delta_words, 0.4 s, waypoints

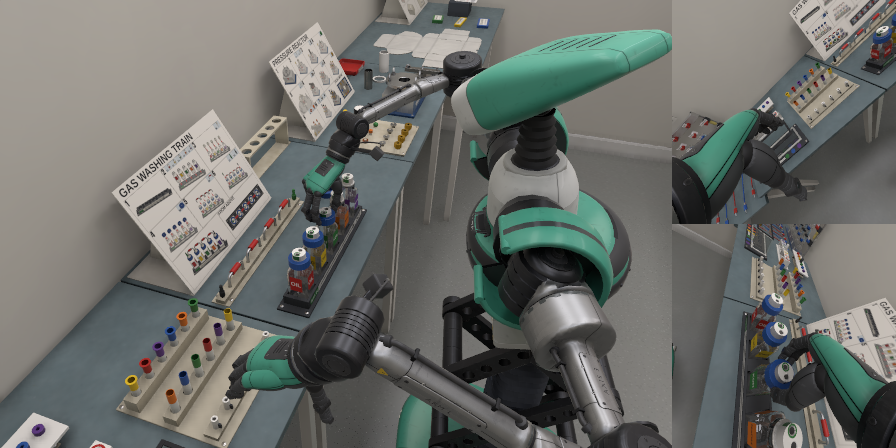R -38 777 1034, 1 100 -1, -75 0 -66, 41, tips 14 20 124, 24 77 125, 6 76 125, -10 43 56, -22 42 51. L -73 609 414, 1 100 0, 86 -1 -50, 96, tips 15 12 123, 21 -106 124, 4 -106 125, -13 -107 122, -28 -104 102. Base. Camera 908, -1 62 79, 100 2 0

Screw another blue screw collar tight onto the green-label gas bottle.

R right 1 down 2 near 2 tipaway 1 cw 43 close 15t504531490i498484497m500485496r500500500l501499501 L right 0 B500500500
